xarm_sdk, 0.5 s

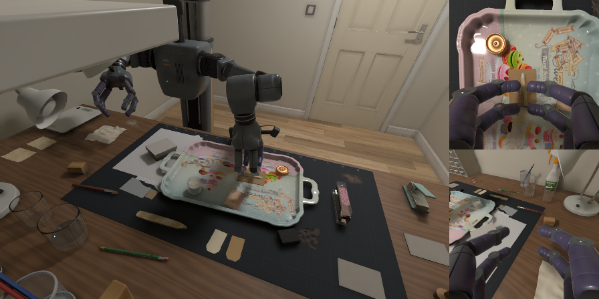R 647 65 143, 71 41 -57, 50 -87 0, 53, tips 22 -36 176, 22 36 176, -22 36 176, -22 -36 176. L 659 601 39, -2 20 -98, 100 7 0, 9, tips 22 14 156, 22 -15 156, -22 -16 156, -22 15 156. Camera 1192 692 506, -76 -27 -59, -35 94 3
right.set_servo_cartesian([647.4, 65.4, 143.5, 180.0, -55.1, 30.1])
right.set_gripper_position(295)
right.move_thumb(22.1, -35.9, 175.8)
right.move_index(22.1, 35.8, 175.8)
right.move_middle(-22.1, 35.7, 175.9)
right.move_ring(-22.1, -35.9, 175.7)
left.set_servo_cartesian([659.3, 600.6, 38.9, -179.7, -11.8, 94.1])
left.set_gripper_position(53)
left.move_thumb(22.2, 13.5, 155.8)
left.move_index(22.1, -15.1, 155.8)
left.move_middle(-22.1, -15.5, 155.8)
left.move_ring(-22.1, 15.4, 155.9)

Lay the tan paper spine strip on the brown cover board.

right.set_servo_cartesian([647.3, 66.0, 143.4, 180.0, -55.1, 30.1])
right.move_thumb(22.1, -35.9, 175.5)
right.move_index(22.1, 35.5, 175.7)
right.move_middle(-22.1, 36.0, 175.9)
right.move_ring(-22.1, -35.8, 175.8)
left.set_servo_cartesian([661.8, 597.5, 23.1, -180.1, -1.6, 99.8])
left.set_gripper_position(0)
left.move_thumb(22.2, 6.9, 155.9)
left.move_index(22.1, -6.2, 155.8)
left.move_middle(-22.1, -6.1, 155.8)
left.move_ring(-22.1, 6.0, 156.0)
